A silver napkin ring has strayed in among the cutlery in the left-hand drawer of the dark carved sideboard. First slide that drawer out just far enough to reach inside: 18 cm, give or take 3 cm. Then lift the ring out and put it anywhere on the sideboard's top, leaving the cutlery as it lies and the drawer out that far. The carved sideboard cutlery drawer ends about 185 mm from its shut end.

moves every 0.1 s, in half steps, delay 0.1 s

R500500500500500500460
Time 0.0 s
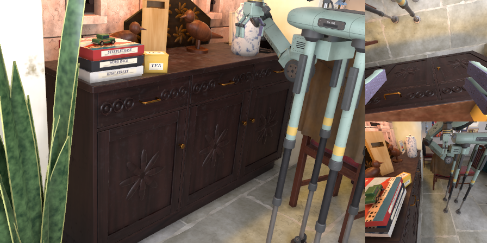C521 R579561693500600500420500441120e600544769

R487512499501506503460
R467530496499514506460
R444548492499524513460
R430558490499530517460e491512505
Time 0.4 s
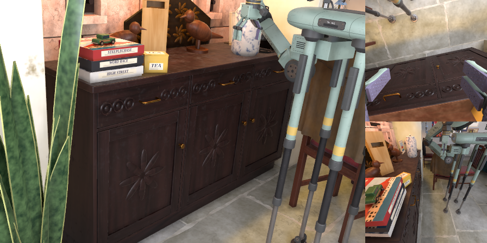C521 R573566693496600500415496448102e600545770

R420564487500534520460e471526500
R416564486498534519460e469528496
R415564485497534521460e463534494
R416562486498534523500e462534491
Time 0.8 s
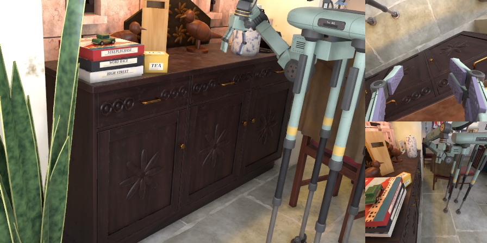C521 R557579690483599502406485470066e594550769

R415562485497532525500e463532490
R412562486497532525500e458540487
R414558487497532525500e461534484
R413560484497532525500
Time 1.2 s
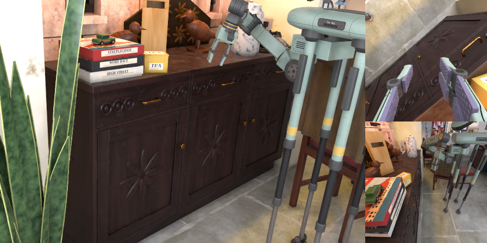C521 R539592687469595506405469492044e586557766

R413558484497532525500e470518475
R413558484497532525500e458538472
R413558484497532525500e455542468
R415560485497532525500e461532465
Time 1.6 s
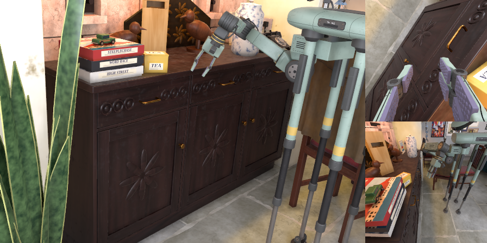C521 R522604684456589514412454513044e578563760

R413560484496532527500
R413562484496532527500
R411564483496532527500
R414566482497532525500
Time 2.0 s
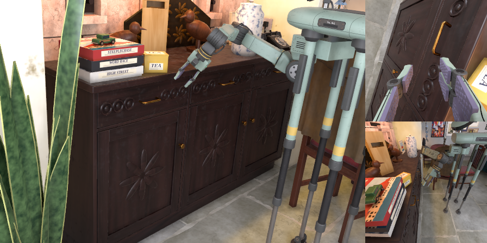C521 R504616681445580523426441532044e571568751

R417564484498530523500
R425560485496528522500
R438550487496524518500
R454538490498518514500
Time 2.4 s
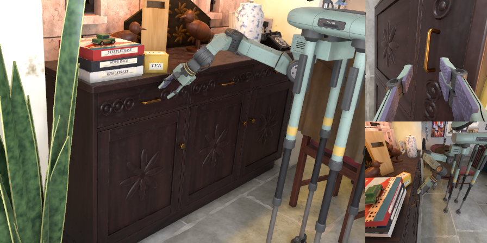C521 R488629678440573534444432547044e564576739

R472524494498510508500
hold
R498502499499500502500
R500500500
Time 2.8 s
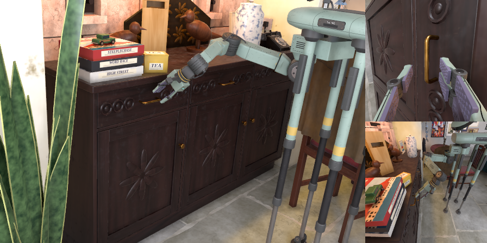C521 R485632678439571536448430550044e563578736

R500500500499500502495
R489510504
R477524511500500500486
R468534516
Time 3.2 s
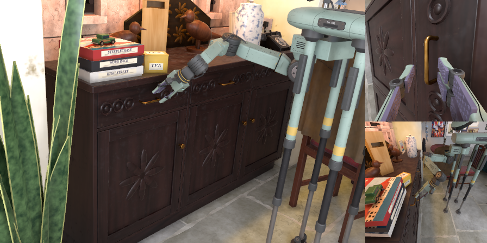C521 R483634679439571536449430550036e562580736

R466538517
R469534514
R476528513500500500470
R484518510
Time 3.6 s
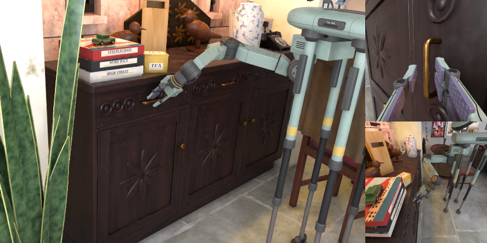C521 R477641682439571536448430550026e561584735

R490510507
hold
hold
R501502498
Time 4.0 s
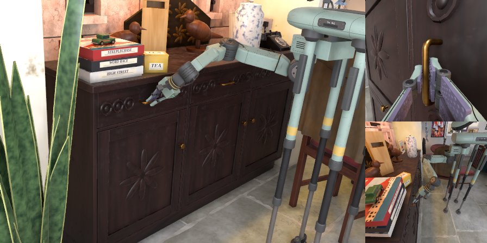C521 R475642683439571536448430549009e561584736

R508502493
R516502485
R525502474
R533502467
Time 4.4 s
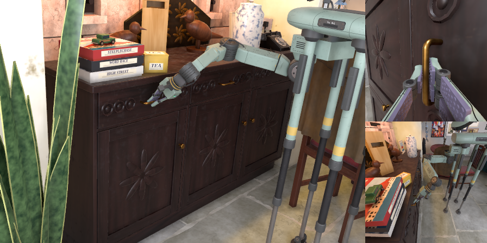C521 R478642680439571536448430549009e561584735

R545502455
R556502446
R562502438
R565502435
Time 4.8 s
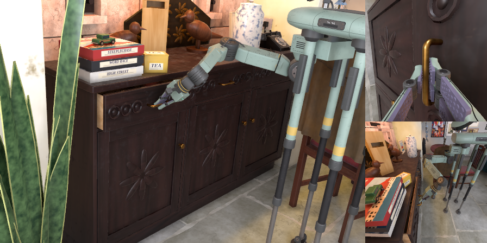C521 R488642671439571536448430549009e560583730

R566502434
R566502434
R562502438
R555502442e495512458
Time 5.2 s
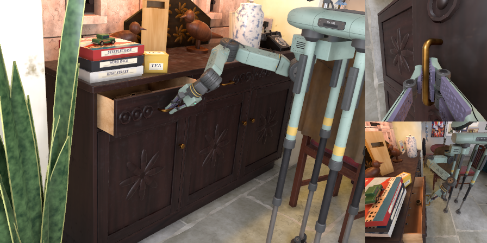C521 R501642658439571536448430549009e560583722

R544502452
R535502461
R522502471e501492474
R515502478497502501512e502488481
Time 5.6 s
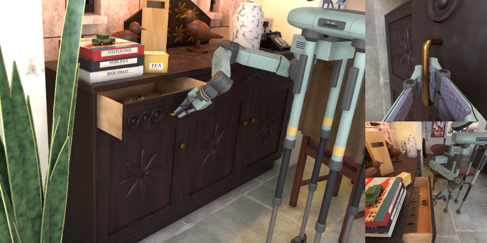C521 R509642650439571536448430549009e559584716

R506502487
hold
hold
hold
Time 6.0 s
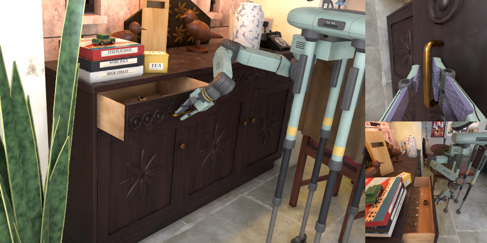C521 R510642649439571536449430550021e559583715

hold
hold
hold
R518476489500500500503e505476489
R535448481e513446486
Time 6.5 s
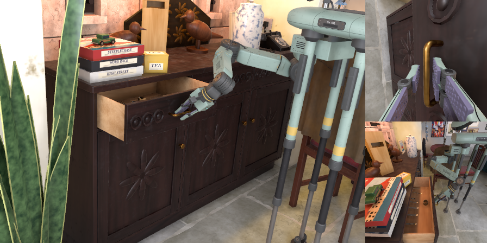C521 R511641648439571536449431550021e560581714

R535418487493496492500e516436509
R522400504485496480497e516444542
R499394526478496472500e515456567
R482400540476498471497
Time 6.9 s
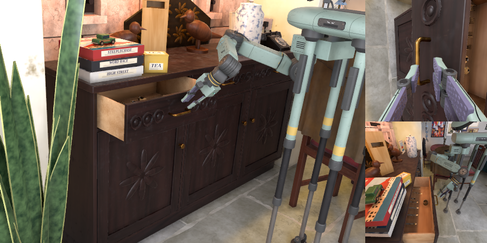C521 R516622648447580527440441555021e563570721

R460418559476500471500
R443440571475500469500
R428470579476502467500
R422500578478502466500
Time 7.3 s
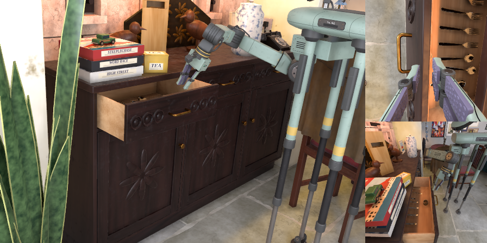C521 R506609662466593512430466563020e565569734

R428542566483502466500
R438572553485502466500
R454592534488500468500
R469594519493500472500
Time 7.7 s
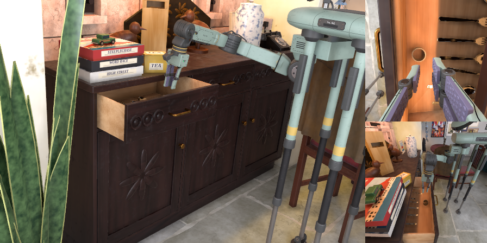C521 R493621673490599501426492566020e562579734

R483578503498498481500
R492556498499498488500
R499528497
hold
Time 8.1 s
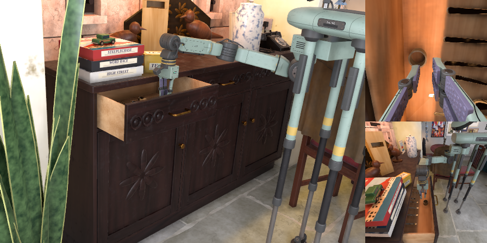C521 R491633673500600499424501565020e560586730

R500500500
hold
R500504500
R502528501501502498500
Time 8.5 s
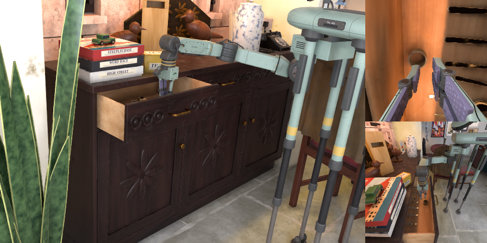C521 R491634673500600499424500565020e560586730

R504556502501504498500
R504572502
R503572503500502500500
R502558501
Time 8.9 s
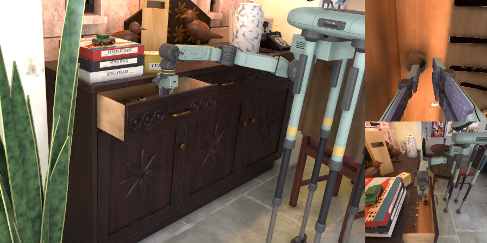C521 R491646674501600500426501567020e560593732

R502546501500500500480
R500528500500500500500
R500514500
R500506500
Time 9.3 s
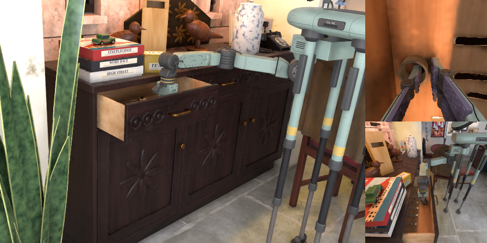C521 R491653674501600500426501567008e559596733

R500502500
hold
hold
hold
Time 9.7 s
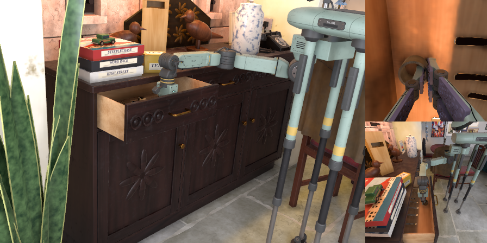C521 R491653674501600500426501567004e559596733

hold
R500486500
R500466500
R500442500
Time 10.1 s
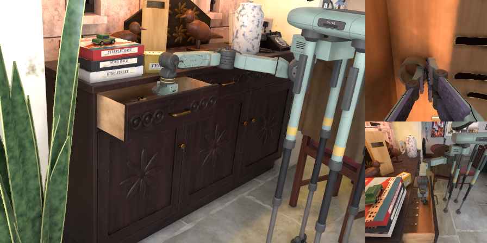C521 R491650674501600500426501567004e560595733

R500428500e500470491
R500418500e500464487
R499414497e501460483
R501422498
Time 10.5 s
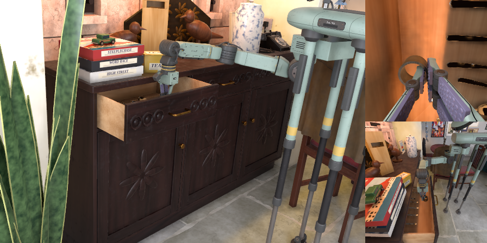C521 R491634674501600500426501567004e560587731

R500438500
R499464502
hold
hold
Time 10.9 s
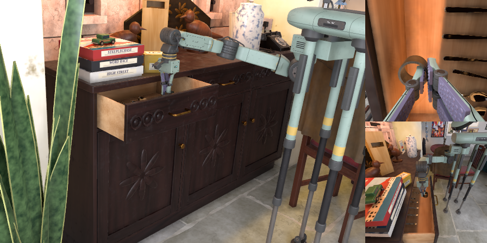C521 R491626674501600500426501567003e560583729

hold
R513478524
R528454548499498502500
R539434569497496503500e528460583
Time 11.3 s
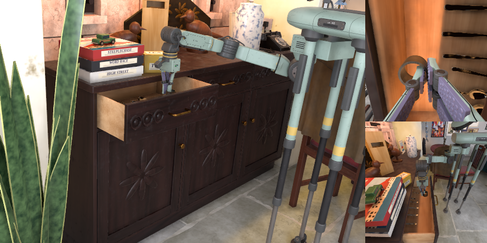C521 R494621678500600500426500567003e562581735

R543432575497496501500e537450583
R544434582499496502500
R543438584499496502500
R540444589497496501500
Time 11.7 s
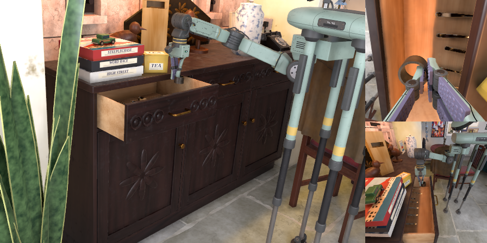C521 R503608694497600498424499564003e570572752

R536450594498494499500
R530460602500492500500
R520470609502488501500
R501488613503486499500
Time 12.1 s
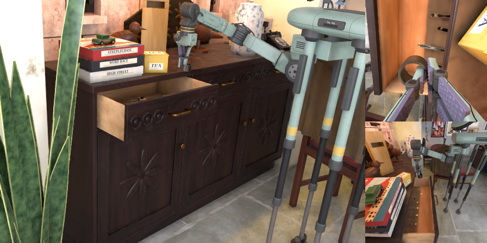C521 R509600714496600498420498560003e579569766

R481502608503482497500
R462512606503480497500
R453514593503478497500
R451516578506478496500
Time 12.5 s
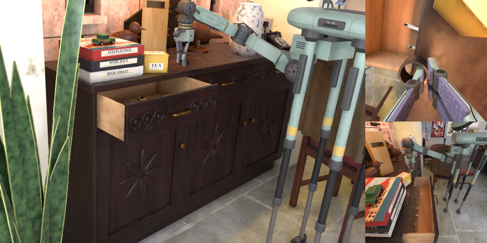C521 R503601736499600499413499548003e581571770

R456516557505482498500
R471522533503490499500
R487526514502496501500
R495522502e503498503
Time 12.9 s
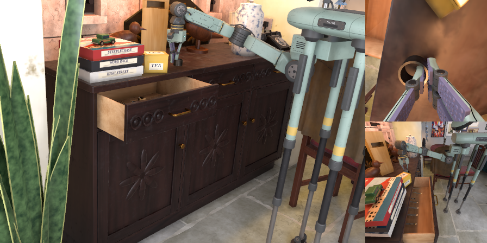C521 R497605744500600501409500541003e579573768

R498512499500500500515e505490503
R501502498e504490500
R500502500
hold
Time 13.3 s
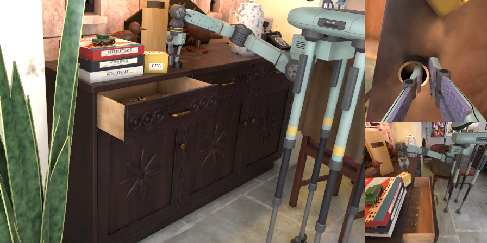C521 R496607744500600501409500541019e580571768

hold
hold
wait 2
R501470498
R506440496500500500529
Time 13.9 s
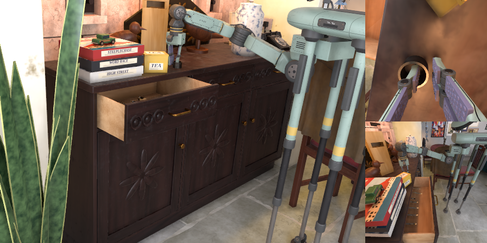C521 R496607744500600501409500541021e579571767

R524424476
R547430456
R560442442
R563450441
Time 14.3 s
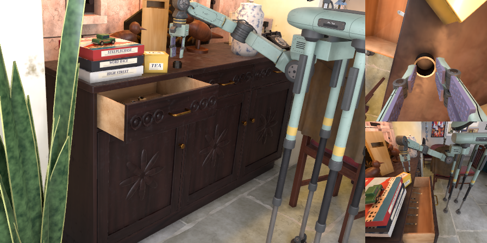C521 R503593738500600501409500541040e583563767

R552464449
R539474463
R523486480
hold
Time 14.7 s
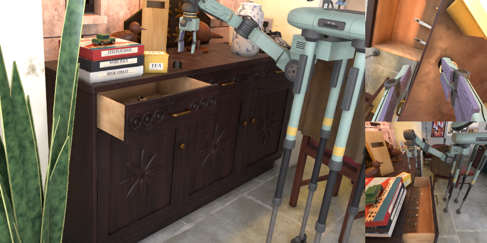C521 R512585729500600501409499541050e586559768

hold
hold
hold
hold
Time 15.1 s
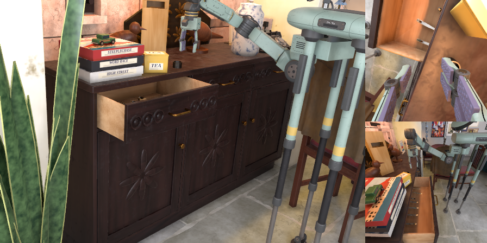C521 R513585728500600501409500541050e586559768

hold
hold
hold
hold
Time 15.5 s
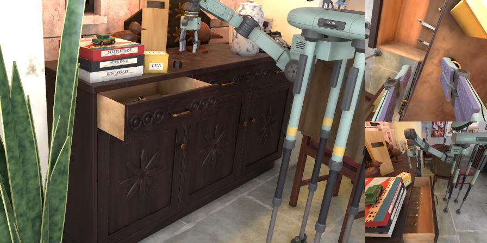C521 R513585728500600500409500541050e586560768

hold
hold
hold
hold
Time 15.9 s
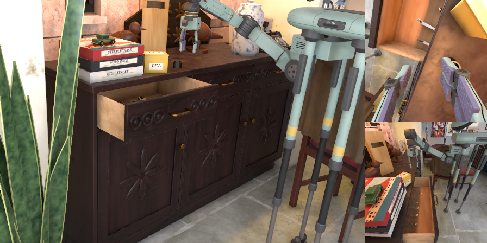C521 R513585728500600500409500541050e586560768

done
